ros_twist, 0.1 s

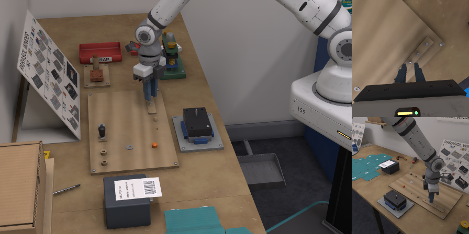R 401 -479 44, -1 1 -100, -96 -28 1, 21. Base. Camera 1316 889 1020, -50 -67 -54, -80 60 0

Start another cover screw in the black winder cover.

twist: {linear: {x: -0.002, y: 0.000, z: -0.006}, angular: {x: 0.00, y: 0.00, z: 0.00}}
gripper: {position: 0.021}
cmd_vel: {linear: {x: 0.000, y: 0.000}, angular: {z: 0.00}}
